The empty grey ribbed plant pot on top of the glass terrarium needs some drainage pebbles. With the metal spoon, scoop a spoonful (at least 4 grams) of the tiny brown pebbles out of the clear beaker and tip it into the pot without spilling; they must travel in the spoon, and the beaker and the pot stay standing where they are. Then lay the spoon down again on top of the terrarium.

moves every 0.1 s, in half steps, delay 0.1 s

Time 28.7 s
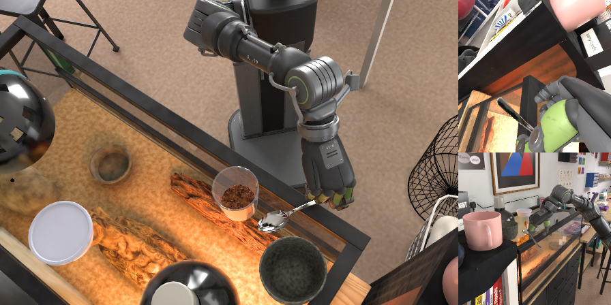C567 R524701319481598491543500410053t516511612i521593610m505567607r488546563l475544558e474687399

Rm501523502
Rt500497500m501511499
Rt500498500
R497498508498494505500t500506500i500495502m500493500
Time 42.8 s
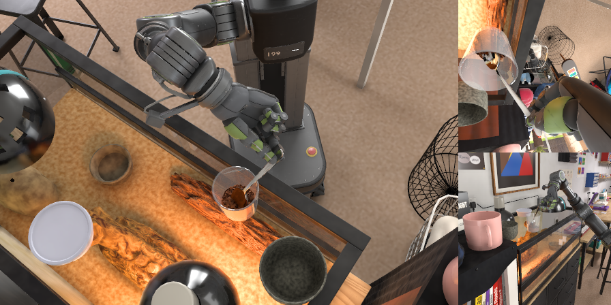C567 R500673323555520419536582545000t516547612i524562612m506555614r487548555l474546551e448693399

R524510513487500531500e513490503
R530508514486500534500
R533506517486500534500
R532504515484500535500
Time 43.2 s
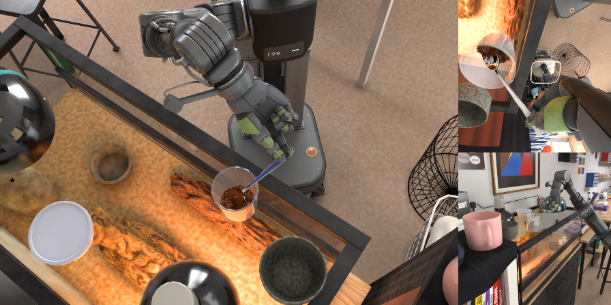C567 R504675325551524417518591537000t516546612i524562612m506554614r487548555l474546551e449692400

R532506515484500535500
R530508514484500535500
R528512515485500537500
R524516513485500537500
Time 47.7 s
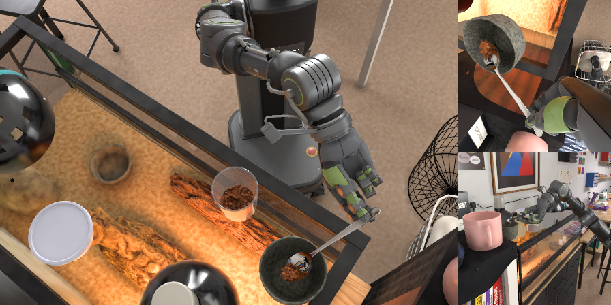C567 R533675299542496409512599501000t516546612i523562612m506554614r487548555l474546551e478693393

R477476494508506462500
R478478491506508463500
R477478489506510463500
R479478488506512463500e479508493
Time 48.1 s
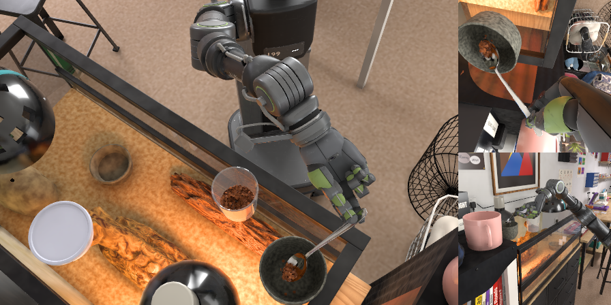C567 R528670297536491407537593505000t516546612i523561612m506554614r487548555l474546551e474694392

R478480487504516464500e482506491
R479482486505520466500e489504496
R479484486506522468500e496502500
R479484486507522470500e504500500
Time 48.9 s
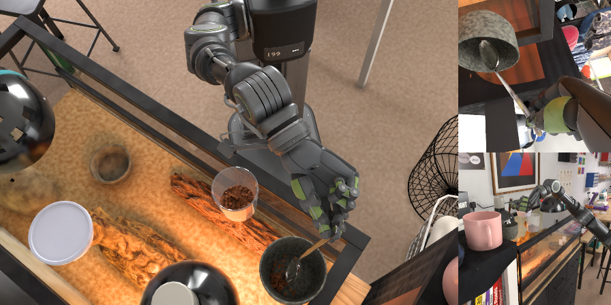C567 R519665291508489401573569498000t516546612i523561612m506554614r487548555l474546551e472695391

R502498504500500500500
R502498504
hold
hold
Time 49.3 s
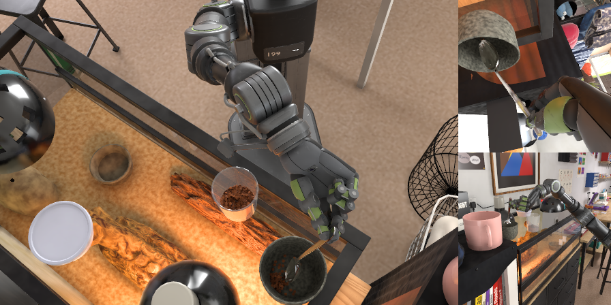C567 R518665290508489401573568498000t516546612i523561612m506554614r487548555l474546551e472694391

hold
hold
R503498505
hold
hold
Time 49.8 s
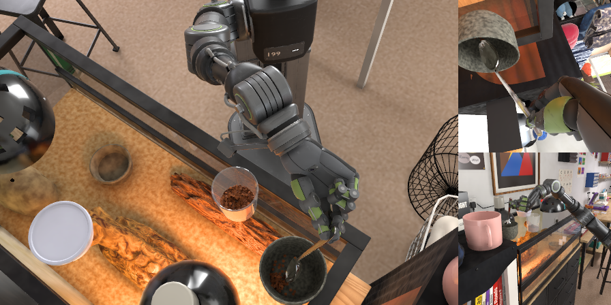C567 R519665291508489401573568498000t516546612i523561612m506554614r487548555l474546551e472694391

hold
R511492513494494510500
R518486522487488522500
R521482530483486529500
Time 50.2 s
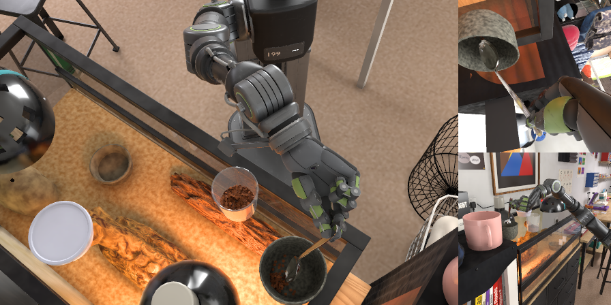C567 R520664292510487401571571498000t516546612i523561612m506554614r487548555l474546551e471694392

R520484530484486530500
R521484528486486530500
R518484527487486531500
R514478529491486531500
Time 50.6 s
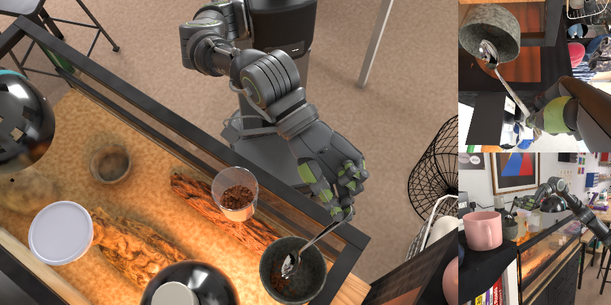C567 R523661297523480405556583496000t516546612i523561612m506554614r487548555l474546551e469693393

R507472537495486530500
R494470555500494522500
R478470572504502513500
R467476581509508509500
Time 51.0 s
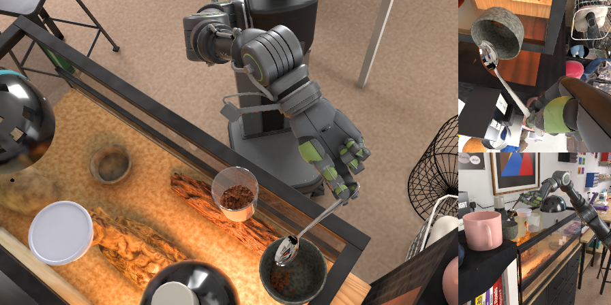C567 R524657304532483407540591497000t516546612i523561612m506554614r487548555l474546551e472690396

R463484583511510508500
R466492580512508505500e453486528
R467494572515504504500e460492522
R463494565521500501500e471494519
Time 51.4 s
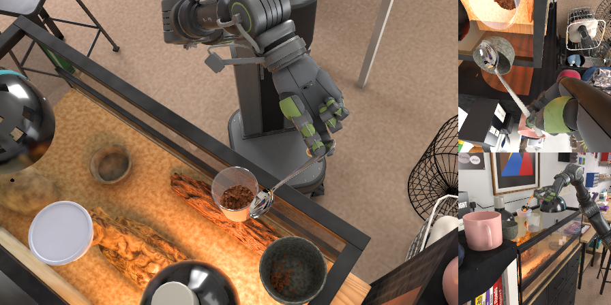C567 R516654320528490404536593501000t516546612i523561612m506554614r487548555l474546551e462686402

R460492554523496497500e485494514
R461496529525490492500
R462502504526486485500
R463510485526484480500
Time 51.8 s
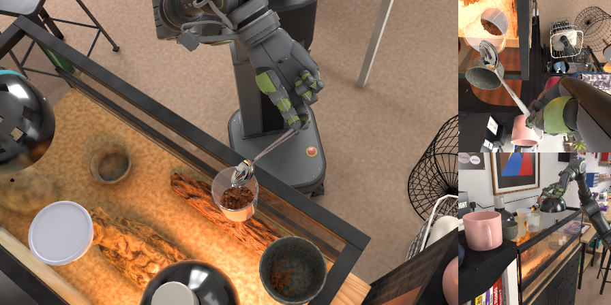C567 R508653328532504405539591517000t516546612i523561612m506554614r487548555l474546551e457685405

R465516479524484477500
R466518481521484476500
R468518485520486477500
R479512493513490485500
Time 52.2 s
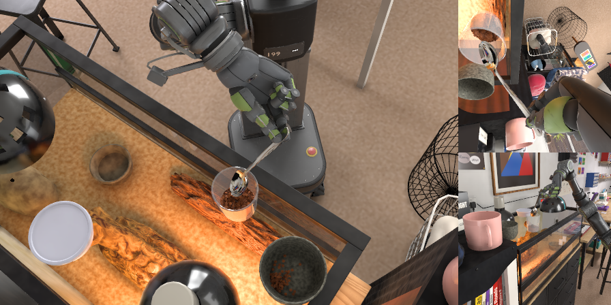C567 R502657324543513411549580535000t516546612i523561612m506554614r487548555l474546551e458687401

R495504498
hold
hold
hold
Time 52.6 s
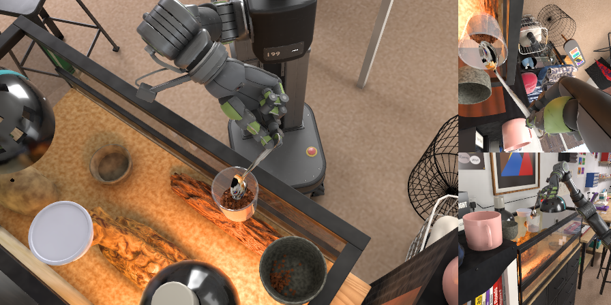C567 R500658323547514413552576540000t516546612i523561612m506554614r487548555l474546551e458689400

R499510503504496496500
R498524501509490491500
R500534500511486490500
R500536500510484488500
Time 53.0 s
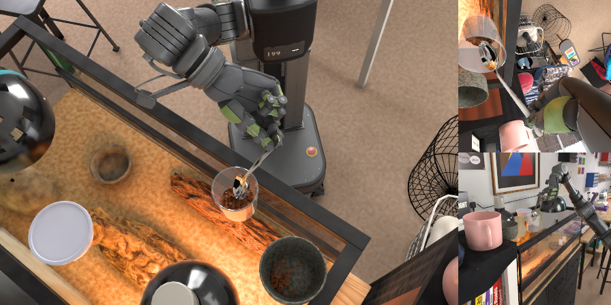C567 R499661324550516415553572545000t516546612i523561612m506554614r487548555l474546551e456690399

R495532498509490487500t502530482m497476483
R489526496508494485500
R489522496506498490500
R496522500501498497500
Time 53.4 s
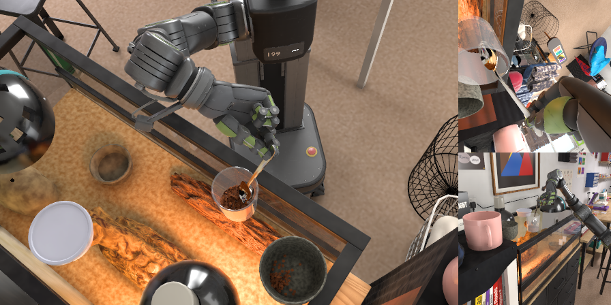C567 R498667323557516419556565552000t516546612i523561612m506554614r487548555l474546551e449695397

R507522505495500512500
R516520510489500523500
R516514510489498528500
R513512507489498528500
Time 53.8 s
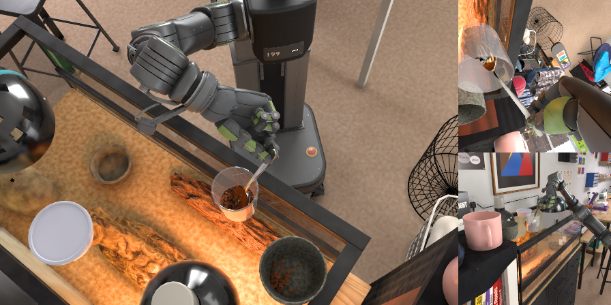C567 R499671323556517419550571549000t516546612i523561612m506554614r487548555l474546551e445697397

R510510506490500525500
R510510506488500526500
R516510510487500527500
R522510513487498531500e508492503
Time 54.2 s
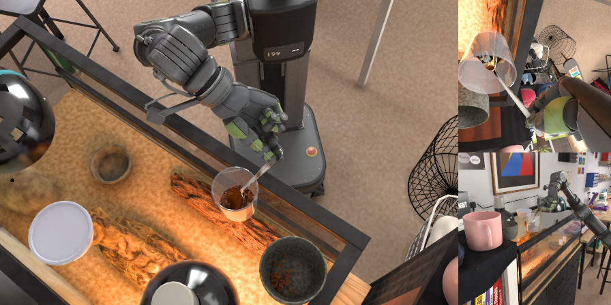C567 R500674324553521418536582544000t516546612i523561612m506554614r487548555l474546551e446695398

R528508515486500534500e513490503
R532506515484500535500
R532504515484500535500
R530506516484500535500
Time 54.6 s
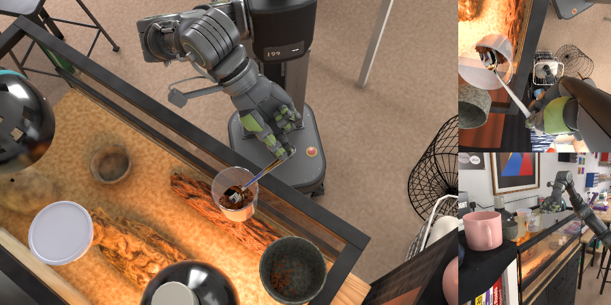C567 R505676326548523416517592535000t516546612i523561612m506554614r487548555l474546551e448693399

R529508517484500535500
R528512515484500535500
R524516513484498535500
R521520512486498534500
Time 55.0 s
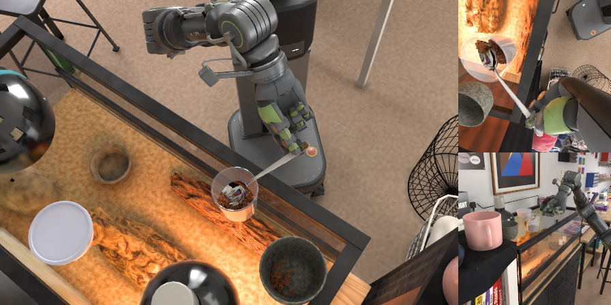C567 R510678329543525413495597525000t516546612i523561612m506554614r487548555l474546551e451690401

R518524509486500534500
R515524508484500535500
R513522507484500535500
R511518508484500535500e506496504
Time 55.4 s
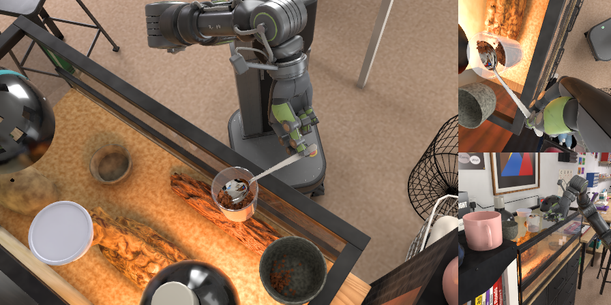C567 R513683330538525411473595515000t516546612i523561612m506554614r487548555l474546551e453688402

R507516505484500535500
R506514504484500535500
R503510501486500534500
R501506502487500531500
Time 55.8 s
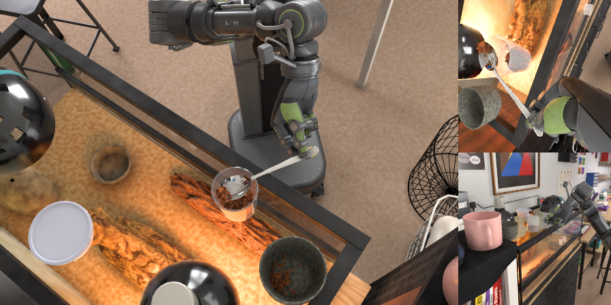C567 R514686330532523408451587505000t516546612i523561612m506554614r487548555l474546551e454687403

R499502503490500521500
hold
R501500502
hold
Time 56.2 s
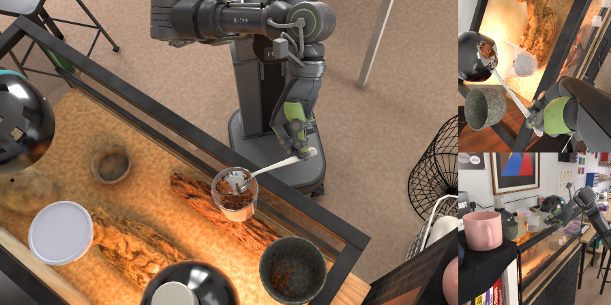C567 R513687330530522407441581500000t516546612i523561612m506554614r487548555l474546551e455686405

R503500501
hold
hold
hold
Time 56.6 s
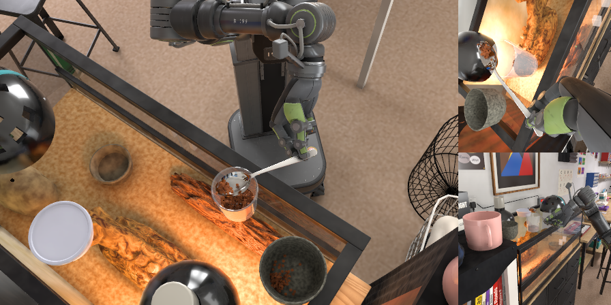C567 R513687330530522407442581500000t516546612i523561612m506554614r487548555l474546551e455686404

R513498487498500501500
R525498470497498499500
R534500456
R538502454497498499500
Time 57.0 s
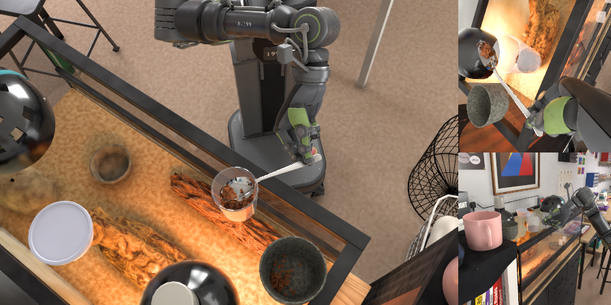C567 R516686327530521407442581499000t516546612i523561612m506554614r487548555l474546551e458686403

R541504453e550510475
R542506450e555514472
R545512446498500501500e563518473
R548518445e566520476
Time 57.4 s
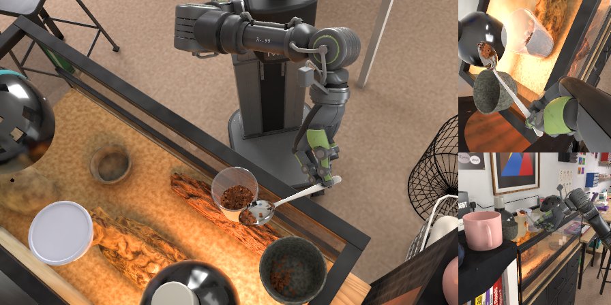C567 R523688316531520407442581499000t516546612i523561612m506554614r487548555l474546551e467687399

R548520445496500502500
R547518445494498501500
R543516447488496499500
R539514454485494496500
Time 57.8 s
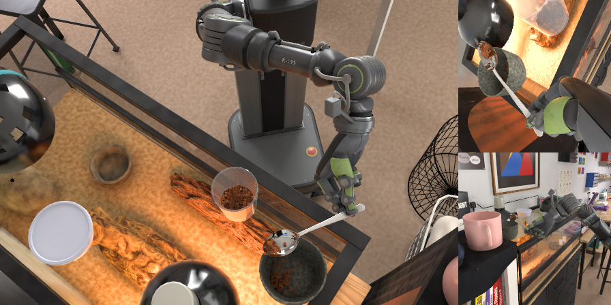C567 R532692305531519407442581497000t516546612i523561612m506554614r487548555l474546551e481692395

R528502471487494487500
R514488488492492475500
R505472502501492466500
R499464507506494463500
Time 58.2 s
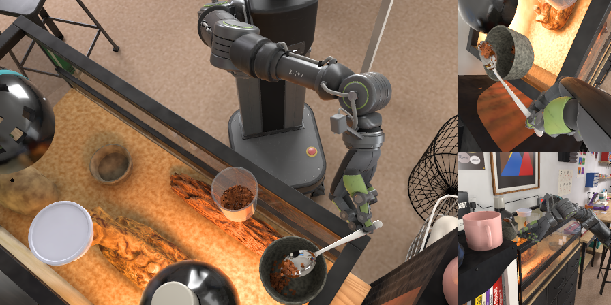C567 R538692299536508407451587489000t516546612i523561612m506554614r487548555l474546551e484695393

R499460507510494462500
R498462505510494462500
R495462503510496462500
R492462502510496462500
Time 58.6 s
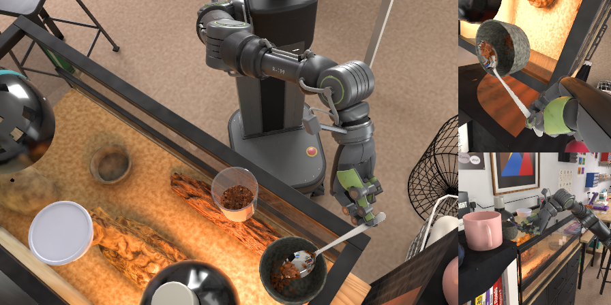C567 R537685300542505409475597494000t516546612i523561612m506554614r487548555l474546551e482694393

R489464501510498462500
R487466500508500462500
R486470498508502462500
R485470496506502463500
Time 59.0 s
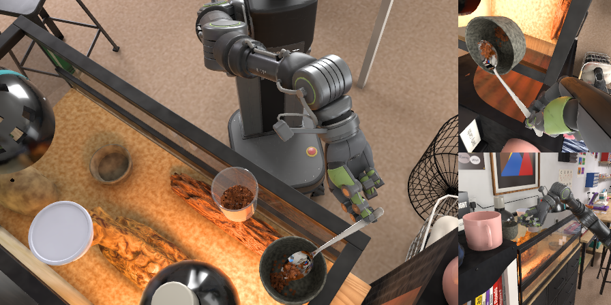C567 R535678300543500410501600500000t516546612i523561612m506554614r487548555l474546551e480694393

R484472495507504461500
R481474494505504462500e478508491
R479476493505506462500e475510490
R478478491506508463500e476508492
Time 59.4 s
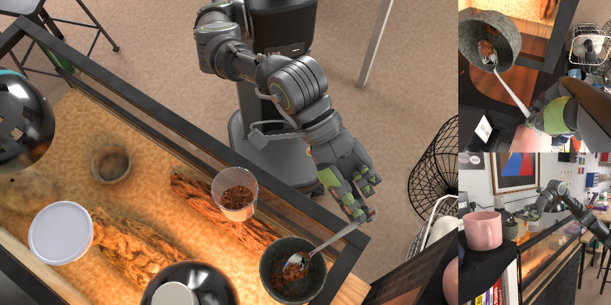C567 R531673298540493408526596504000t516546612i523561612m506554614r487548555l474546551e477694392

R479478490506512463500
R479478490504514464500
R481480489503516465500
R480480487504518467500t503531483m497475482
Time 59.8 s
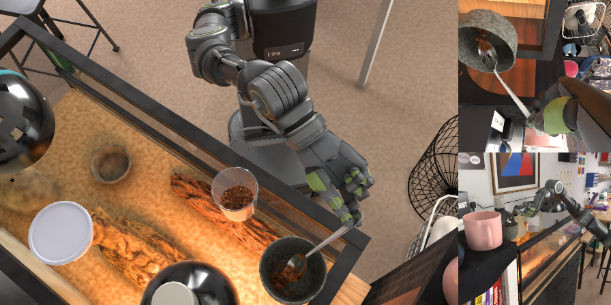C567 R526669296530489405550587505000t516546612i523561612m506554614r487548555l474546551e473695391

R479482486504520467500
R479484486504522469500
R479486486504522469500
R482486487506522472500
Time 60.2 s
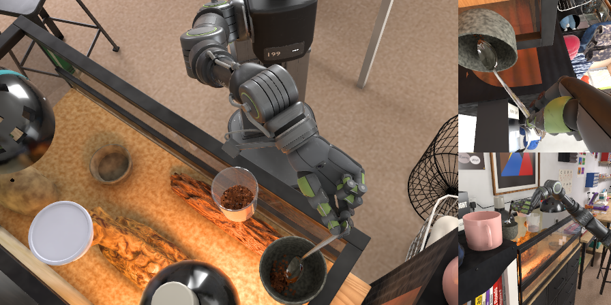C567 R522666292514487402568574500000t516546612i523561612m506554614r487548555l474546551e470696390

R489490492504516482500
R497494499
R502496504499502498500
hold
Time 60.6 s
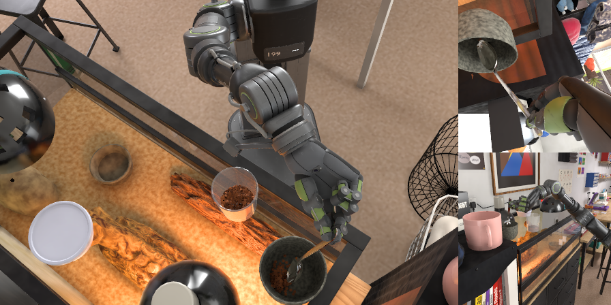C567 R519665290503489401575566495000t516546612i523561612m506554614r487548555l474546551e472695391

R502498504
hold
hold
R511492513495496512500
R520486521487492524500
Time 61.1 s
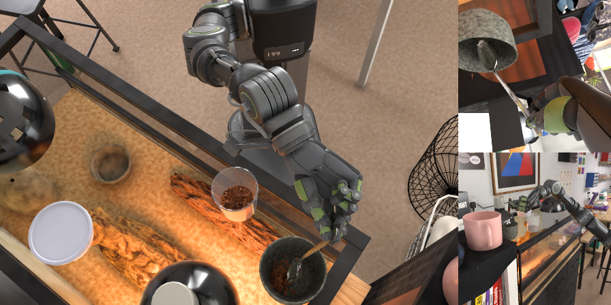C567 R519665290503488401575566495000t516546612i523561612m506554614r487548555l474546551e471695391

R525482528483490533500
R527484527483492533500
R526484525486492534500
R524482526489492532500
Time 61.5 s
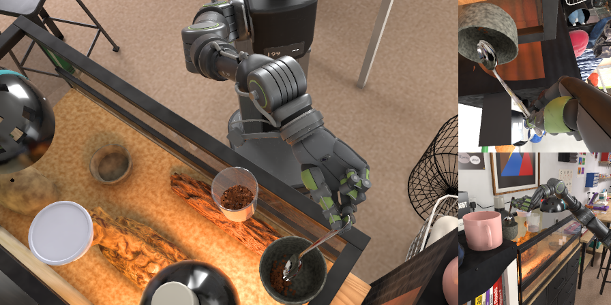C567 R523662294511481403563577492000t516546612i523561612m506554614r487548555l474546551e471694392

R513474534495492530500
R498468546500494527500
R481466565503496519500e479482520
R469472580506498513500e446482522
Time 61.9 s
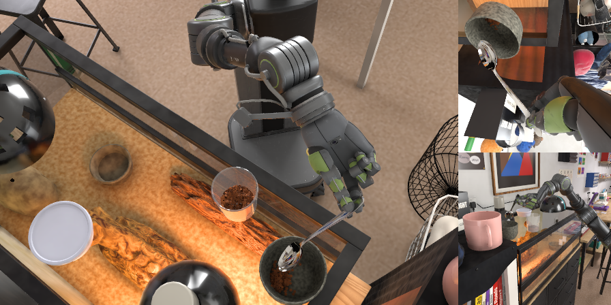C567 R526658300520480404547588491000t516546612i523561612m506554614r487548555l474546551e474691395

R459480588510500506500e429484524
R456488587512500505500
R460494585515498504500
R461496578517496503500
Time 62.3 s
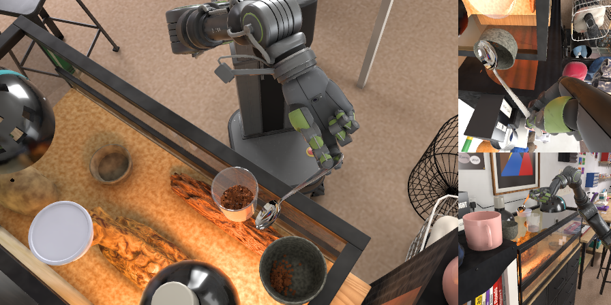C567 R518654315522486404541591496000t516546612i523561612m506554614r487548555l474546551e462688399

R459494561521492498500
R458494541526486494500
R459498516528482488500
R462506496528480484500
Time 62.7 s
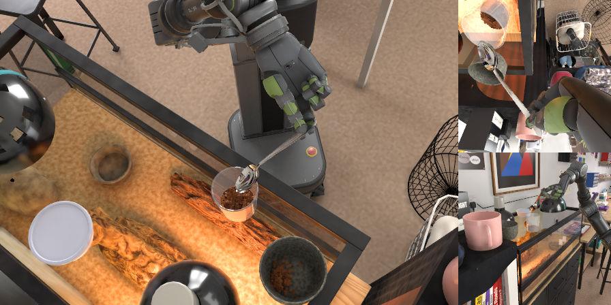C567 R510654327527498404541591510000t516546612i523561612m506554614r487548555l474546551e455686403

R466512486526480480500
R468512485523482479500
R468514485522482478500
R469514487520484477500
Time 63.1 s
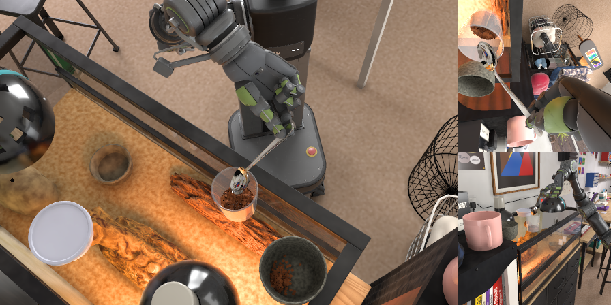C567 R503656326541510409549582531000t516546612i523561612m506554614r487548555l474546551e456688401

R479512490513488485500
hold
hold
hold
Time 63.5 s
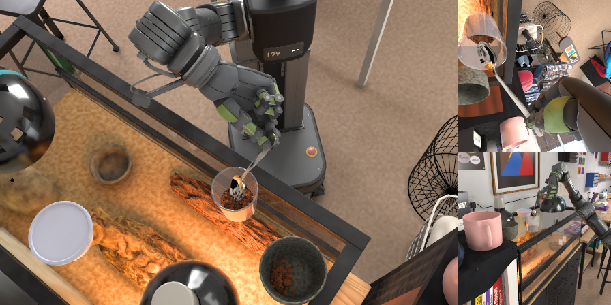C567 R498658323549514414554573543000t516546612i523561612m506554614r487548555l474546551e458690398

hold
hold
R501498502
R501496502
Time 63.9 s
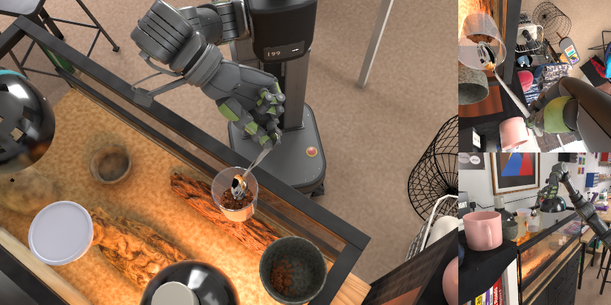C567 R499658323549514414554573543000t516546612i523561612m506554614r487548555l474546551e458690398

hold
hold
hold
hold
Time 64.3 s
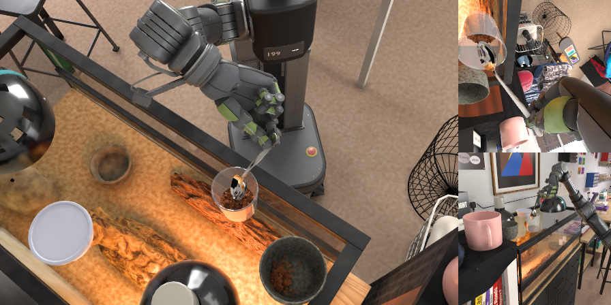C567 R499658323549514414554573543000t516546612i523561612m506554614r487548555l474546551e459689398

R503512501503498496500
R504528500506494495500
R504538500509492491500
R503536501509492491500
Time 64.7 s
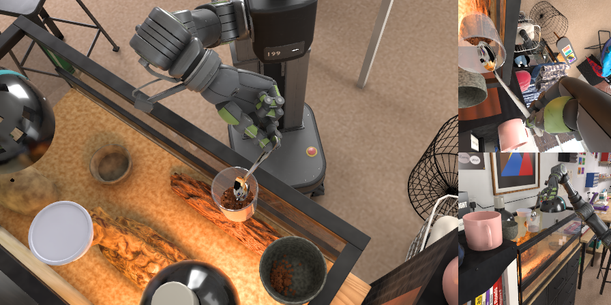C567 R499661323551515415554570546000t516546612i523561612m506554614r487548555l474546551e455691398

R497532499509494487500
R490526498508496485500e467534487
R490524498
R494524501500500500500
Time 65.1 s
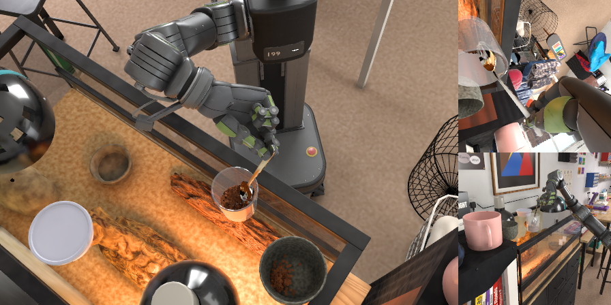C567 R498667323556515418559563551000t516546612i523561612m506554614r487548555l474546551e447697396

R506520504494500514500
R515518508490498525500
R516514510489498528500t504532481
R513512507490500525500
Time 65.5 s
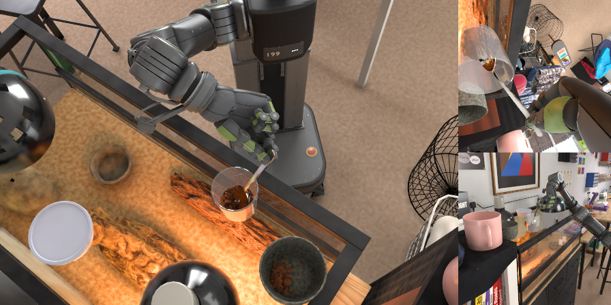C567 R498672323554517418552570549000t516546612i523560612m506554614r487548555l474546551e445699395

R507512505491500522500
R507508505489500523500
R513508507487498527500
R521508510486498530500t504531482
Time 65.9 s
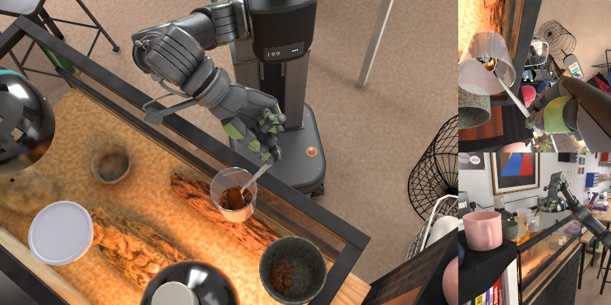C567 R499674323552519417540580544000t516546612i523561612m506554614r487548555l474546551e445698396

R527508513486498534500
R529508517484500535500
R531506518484500535500
R531506518484500535500
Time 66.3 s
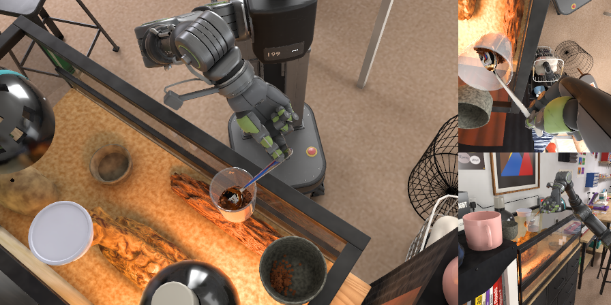C567 R504676326548522415521591535000t516546612i523561612m506554614r487548555l474546551e447695398

R530508514484500535500
R528512515484500535500e514490502
R524516513484500535500e509494500
R521520512484500535500
